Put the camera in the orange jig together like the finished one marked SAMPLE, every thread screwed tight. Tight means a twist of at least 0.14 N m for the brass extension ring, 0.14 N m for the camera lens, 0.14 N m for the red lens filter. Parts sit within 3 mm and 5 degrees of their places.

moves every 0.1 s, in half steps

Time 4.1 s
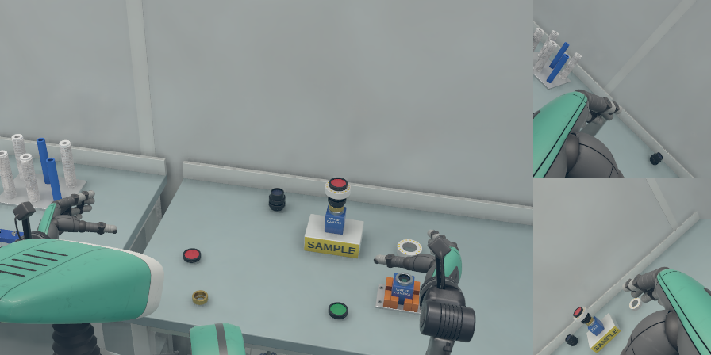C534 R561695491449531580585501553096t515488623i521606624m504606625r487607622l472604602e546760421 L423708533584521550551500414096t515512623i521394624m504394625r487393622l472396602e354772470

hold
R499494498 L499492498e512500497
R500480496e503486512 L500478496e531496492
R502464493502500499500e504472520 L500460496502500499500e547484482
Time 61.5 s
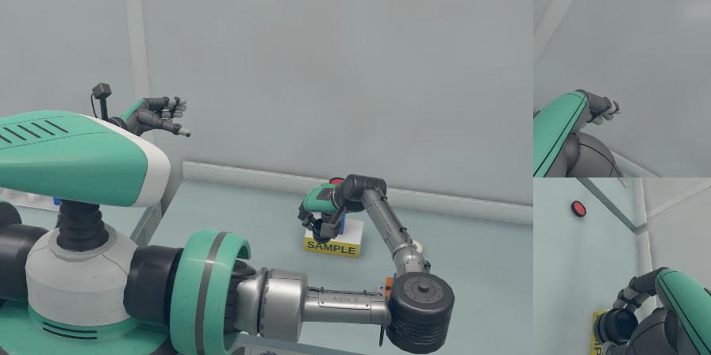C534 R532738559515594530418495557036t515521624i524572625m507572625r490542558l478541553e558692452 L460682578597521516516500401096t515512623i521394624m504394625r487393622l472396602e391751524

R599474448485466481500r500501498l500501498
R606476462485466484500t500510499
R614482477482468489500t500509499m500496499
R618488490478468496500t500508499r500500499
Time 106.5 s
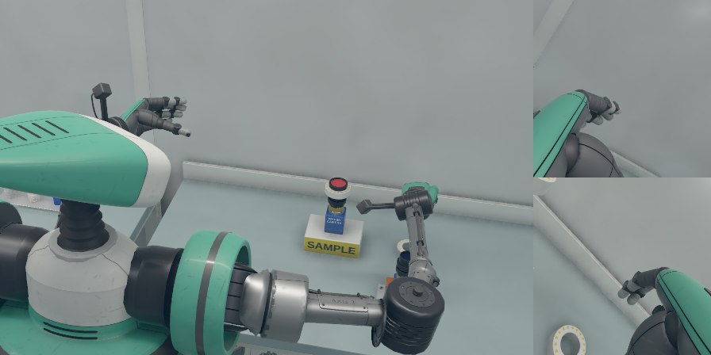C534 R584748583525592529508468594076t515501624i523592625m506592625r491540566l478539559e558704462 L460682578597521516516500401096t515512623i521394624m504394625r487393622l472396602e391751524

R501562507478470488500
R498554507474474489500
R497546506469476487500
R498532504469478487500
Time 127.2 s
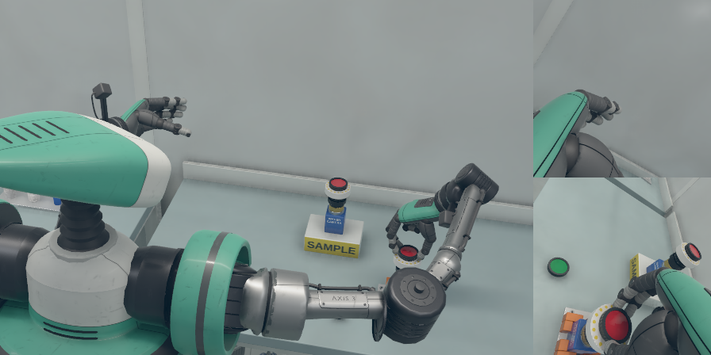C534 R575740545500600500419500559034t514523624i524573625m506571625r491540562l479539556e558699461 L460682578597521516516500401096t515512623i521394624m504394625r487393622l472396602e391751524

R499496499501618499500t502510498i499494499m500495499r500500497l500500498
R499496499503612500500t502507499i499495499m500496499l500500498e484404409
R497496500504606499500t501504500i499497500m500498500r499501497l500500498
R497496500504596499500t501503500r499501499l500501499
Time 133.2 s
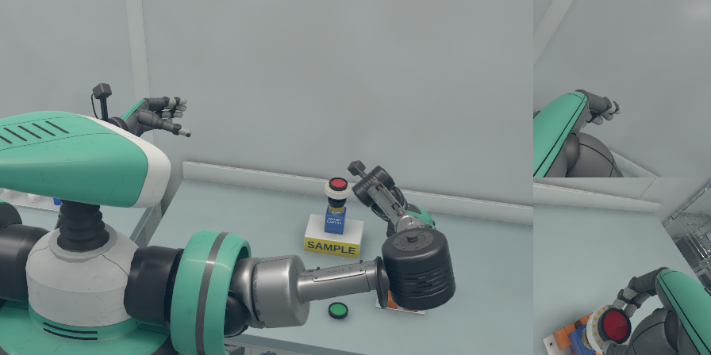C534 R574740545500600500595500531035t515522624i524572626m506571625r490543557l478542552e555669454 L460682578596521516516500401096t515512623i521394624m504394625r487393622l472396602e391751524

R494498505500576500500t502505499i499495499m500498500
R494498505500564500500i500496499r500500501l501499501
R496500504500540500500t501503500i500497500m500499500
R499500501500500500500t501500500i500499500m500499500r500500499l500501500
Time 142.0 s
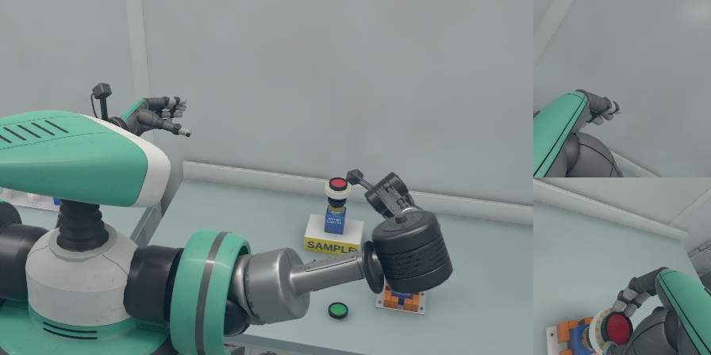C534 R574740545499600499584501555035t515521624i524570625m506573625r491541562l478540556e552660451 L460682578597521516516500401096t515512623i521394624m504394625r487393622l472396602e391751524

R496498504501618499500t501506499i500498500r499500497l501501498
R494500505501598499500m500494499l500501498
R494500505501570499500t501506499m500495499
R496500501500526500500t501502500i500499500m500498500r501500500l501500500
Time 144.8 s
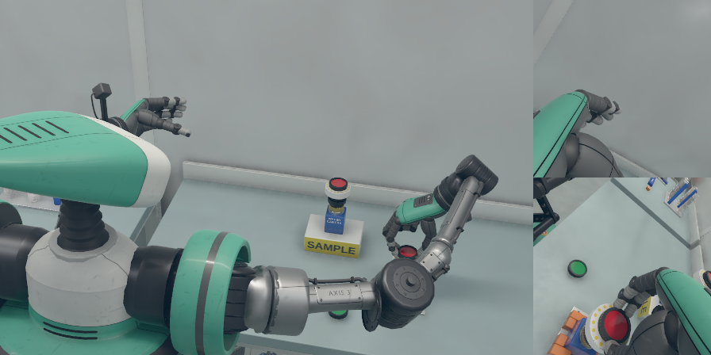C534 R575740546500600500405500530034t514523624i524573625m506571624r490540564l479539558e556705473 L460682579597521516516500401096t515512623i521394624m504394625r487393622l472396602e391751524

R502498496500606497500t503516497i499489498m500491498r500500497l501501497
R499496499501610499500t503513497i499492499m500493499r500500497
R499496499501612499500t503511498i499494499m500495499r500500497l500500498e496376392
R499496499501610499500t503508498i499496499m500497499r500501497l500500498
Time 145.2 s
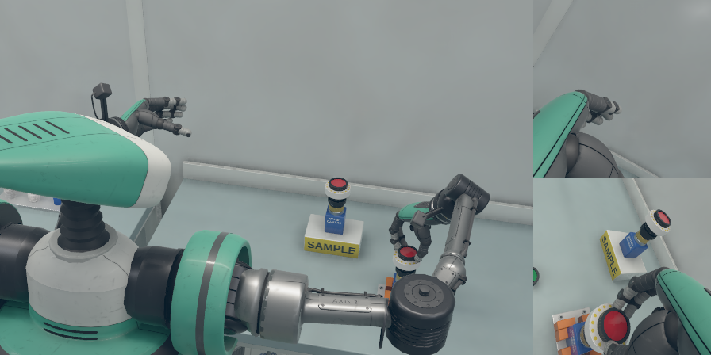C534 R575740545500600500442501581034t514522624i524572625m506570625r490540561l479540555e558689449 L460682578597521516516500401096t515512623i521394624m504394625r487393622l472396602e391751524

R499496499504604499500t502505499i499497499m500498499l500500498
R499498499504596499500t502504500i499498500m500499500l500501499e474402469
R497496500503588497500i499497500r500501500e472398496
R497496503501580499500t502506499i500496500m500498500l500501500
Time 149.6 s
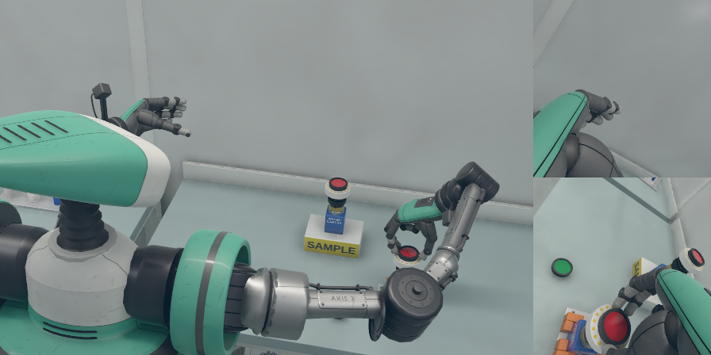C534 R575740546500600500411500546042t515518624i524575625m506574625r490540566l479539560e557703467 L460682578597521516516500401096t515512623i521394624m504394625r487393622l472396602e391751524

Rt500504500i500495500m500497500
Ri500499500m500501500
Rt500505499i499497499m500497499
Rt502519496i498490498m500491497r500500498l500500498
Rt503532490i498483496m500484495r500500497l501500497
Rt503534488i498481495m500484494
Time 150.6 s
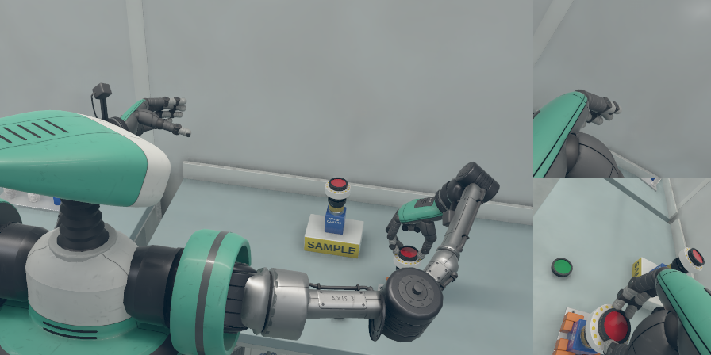C534 R575740546500600500411500546033t515523624i525571625m505570625r490540561l479540555e557703467 L460682578597521516516500401096t515512623i521394624m504394625r487393622l472396602e391751524

R500500500500502500500t502518496i498489498m501491498l500500498
R500500500500518500500t502514497i498491498m501492498r500501497l500501498
R499500499501538499500t501512497i499492498m500494498r500501497l500501498
R500500497501556499500t501511498i499493499m500495499
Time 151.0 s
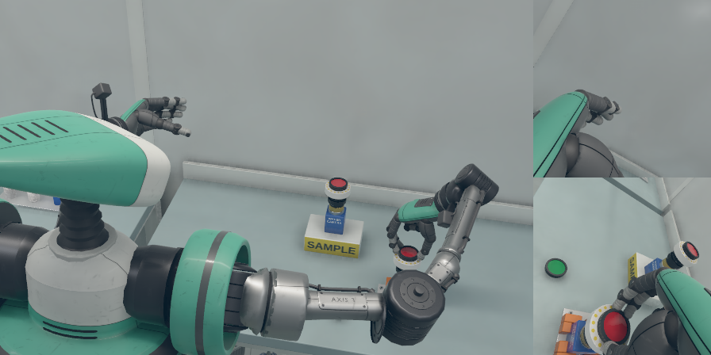C534 R575740546500600500417500556034t515521624i524571625m506570625r490542557l478541552e558701462 L460682579597521516516500401096t515512623i521394624m504394625r487393622l472396602e391751524

R500498497501564499500r500501499l500501499
R501498499500568500500t503517496i498491498m500492497r500501499
R500498500500570500500
R500498500501570499500t503516497
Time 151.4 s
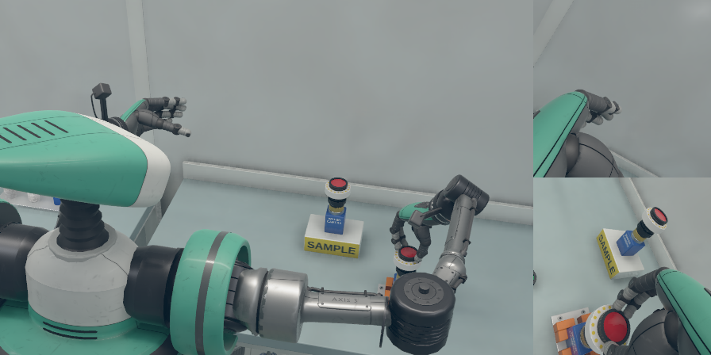C534 R575740545500600499450501587034t515521624i524571625m506570625r490543556l478542551e558689449 L460682578597521516516500401096t515512623i521394624m504394625r487393622l472396602e391751524

R499498499501570499500t502517496e486434456
R499498499503570500500t502519496i499490498
R497498500503570500500
R497498500501570499500t503519496
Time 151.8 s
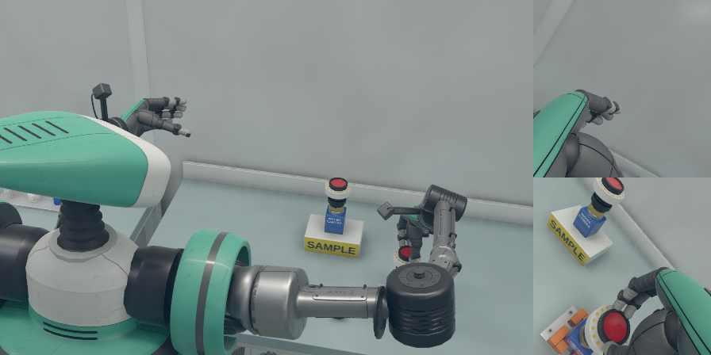C534 R574740545500600499496501600034t514521624i524571625m506570625r490543556l478542551e555676441 L460682578597521516516500401096t515512623i521394624m504394625r487393622l472396602e391751524

R496496501501570499500
R497496503501570499500
R497496503501570499500t503517496
R497498503501570499500
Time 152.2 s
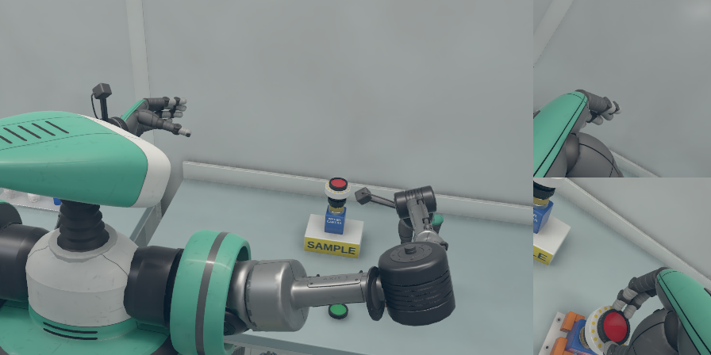C534 R574740545500600499543501590034t514521624i524571625m506570625r490543556l478542551e553667442 L460682578597521516516500401096t515512623i521394624m504394625r487393622l472396602e391751524

R497498503503570500500
R497498503503570500500t505516497i499492498
R497498503501570499500m499492498
R497498503501564499500t508516497
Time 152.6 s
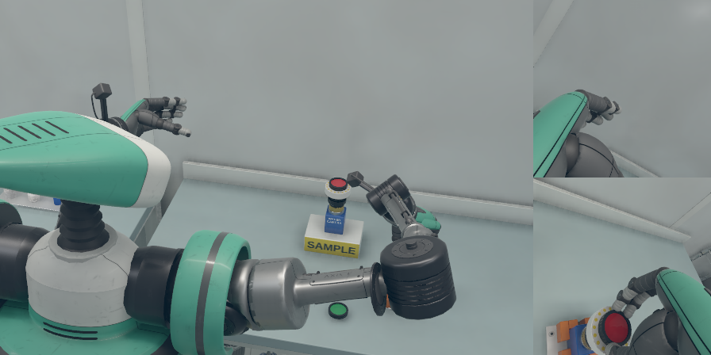C534 R574740545500600500579500561034t511521624i524570625m507570625r490543556l478542551e555670447 L460682578597521516516500401096t515512623i521394624m504394625r487393622l472396602e391751524

R497498503500552500500t509516497e520566528
R499500501500532500500
R499500499500516500500t511516497i499494499
hold
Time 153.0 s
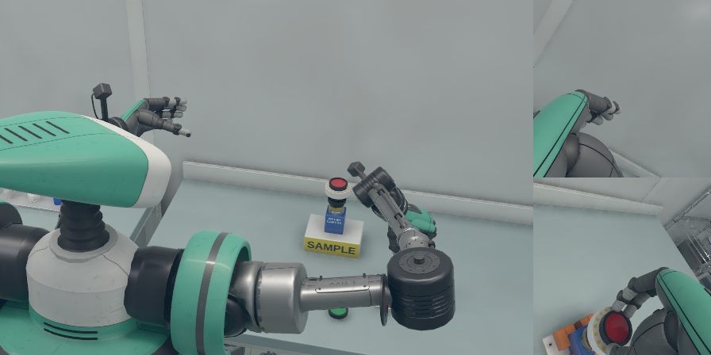C534 R574740545501600500592499540034t510521624i524570625m506571626r490543556l478542551e557678450 L460682578597521516516500401096t515512623i521394624m504394625r487393622l472396602e391751524

Rt512516497i498494499
Rt512515497
R499500499499508501500m499492497
R499500499499520501500t503513497
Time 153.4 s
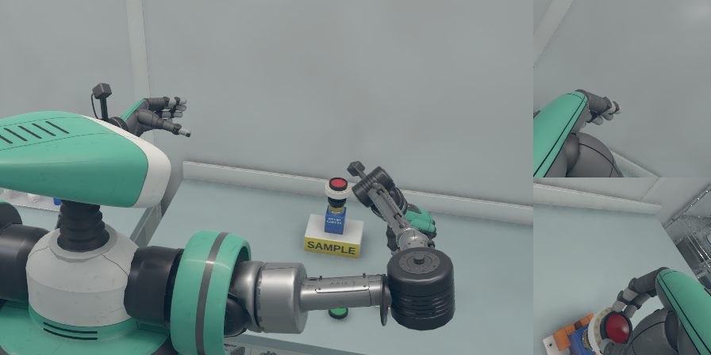C534 R574740545501600500592499539034t519522624i523570625m506571626r490543556l478542551e557678451 L460682578597521516516500401096t515512623i521394624m504394625r487393622l472396602e391751524

R499500501500522500500t500507499i500497499m500496499
R499498501500514500500t499500500i500501500m501500500
Rt501499500
Rt501498500i500502500m500501500
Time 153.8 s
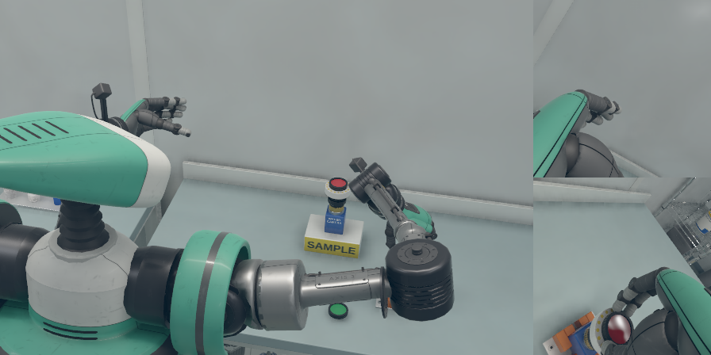C534 R574740545500600500596500529036t517520624i524570625m506573626r490543556l478542551e557677454 L460682578597521516516500401096t515512623i521394624m504394625r487393622l472396602e391751524

Rt501498500i500503500m500501500
Rt500497500i500503500m500502500
Rt499496500i500506500m500506499r500500503l501498502
Rt498497500i500505500r500499504l501498503
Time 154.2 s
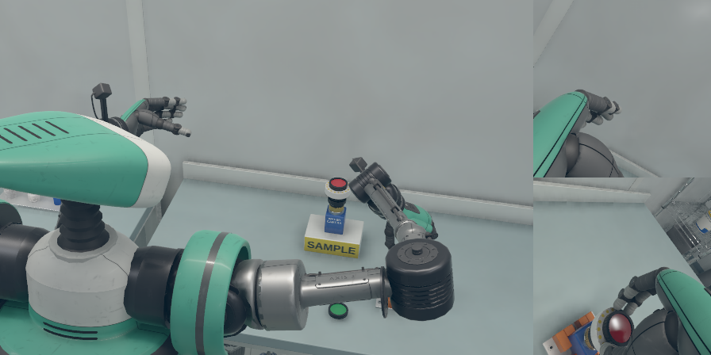C534 R574740545500600500596500528044t518517624i524575625m506577626r490543557l478541552e557677454 L460682578597521516516500401096t515512623i521394624m504394625r487393622l472396602e391751524

Rt498498500r500498507l500498505
R499496499501500499500t498498500i500503500l500499504
R500480497507500493500t499495500i500505500m500503500r500500503
R499462496513500488500r500500502l501500502e503528473
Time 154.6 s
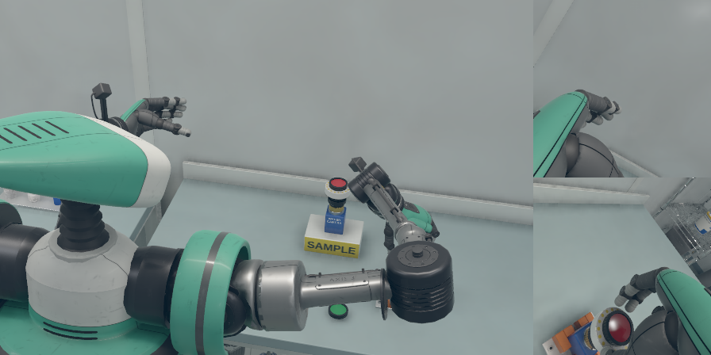C534 R574738545502600501596498528052t515514624i524580625m506581625r490541563l478539557e557678452 L460682579597521516516500401096t515512623i521394624m504394625r487393622l472396602e391751524

R489442497516500485500r500500502e498504472
R475426496516500485500l500500502e491466478
R456420497515502486500r500500501
R441420500515502489500
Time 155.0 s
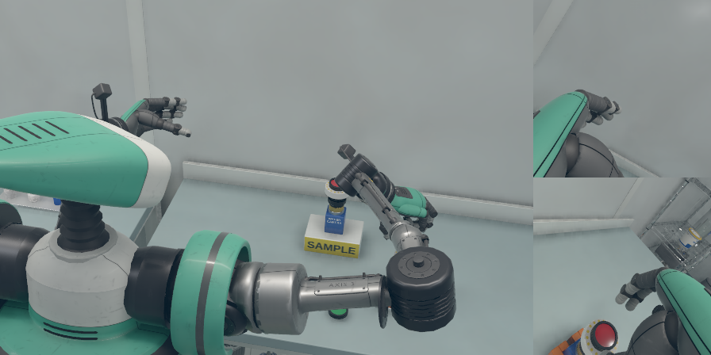C534 R569725545512598513595485527057t515511624i524582625m506583625r490541565l478539559e556675448 L460682578597521516516500401096t515512623i521394624m504394625r487393622l472396602e391751524

R423428505513500493500
R415444505512498495500
R416472503509498498500
R425496504509498498500
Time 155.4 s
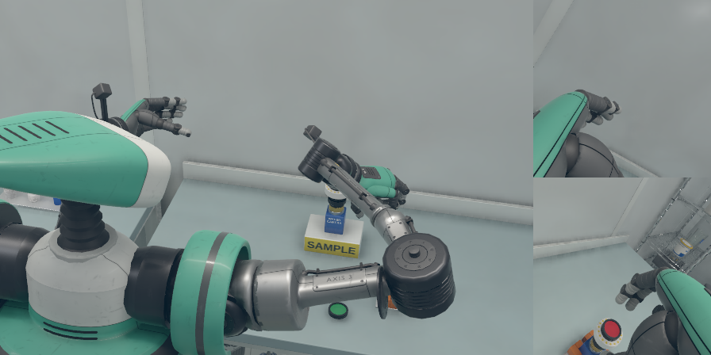C534 R554714546517596521594478526057t515511624i524582625m506583625r490541565l478539559e555670450 L460682578597521516516500401096t515512623i521394624m504394625r487393622l472396602e391751524

R445512502509500498500
R466516501507498499500
R484512501506498500500
hold
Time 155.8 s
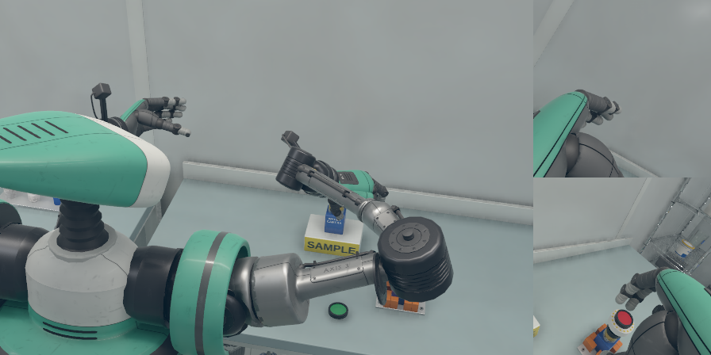C534 R546716547518595526594475525057t515511624i524582625m506583625r490541565l478539559e554667453 L460682578597521516516500401096t515512623i521394624m504394625r487393622l472396602e391751524

R499500499500500500500
hold
hold
hold
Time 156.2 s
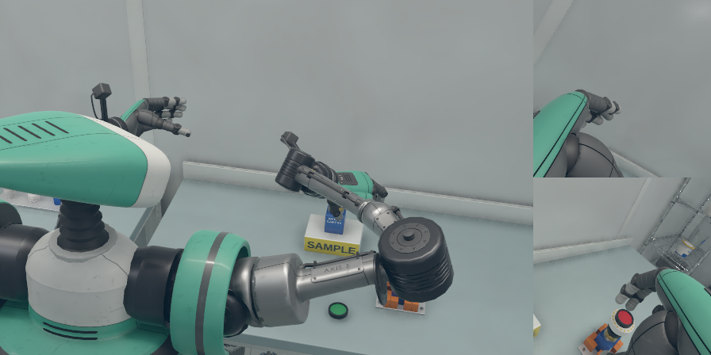C534 R546716547518595526594475525057t515511624i524582625m506583625r490541565l478539559e554667453 L460682578597521516516500401096t515512623i521394624m504394625r487393622l472396602e391751524

hold
R500500500
hold
hold
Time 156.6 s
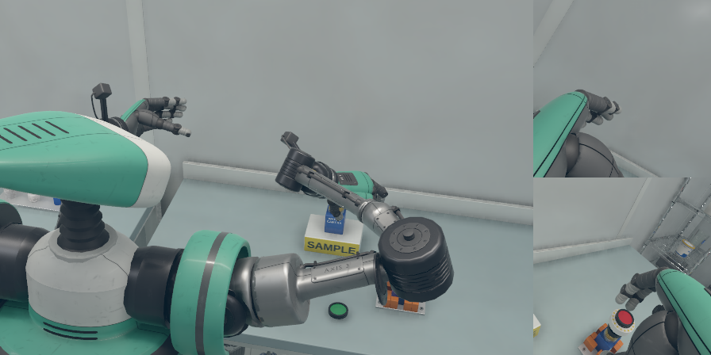C534 R546716547518595526594475525057t515511624i524582625m506583625r490541565l478539559e554667453 L460682578597521516516500401096t515512623i521394624m504394625r487393622l472396602e391751524

hold
hold
hold
hold
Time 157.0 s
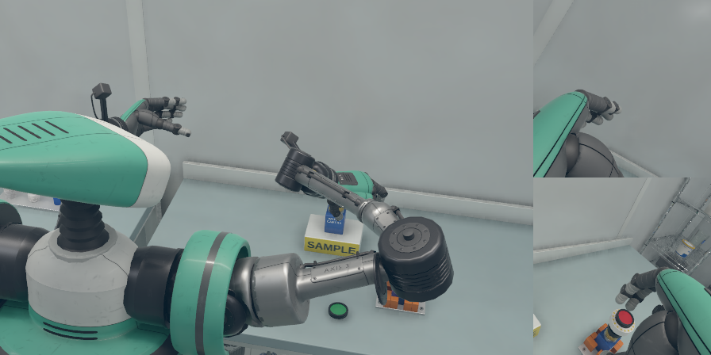C534 R546716547518595526594475525057t515511624i524582625m506583625r490541565l478539559e554667453 L460682578597521516516500401096t515512623i521394624m504394625r487393622l472396602e391751524

done
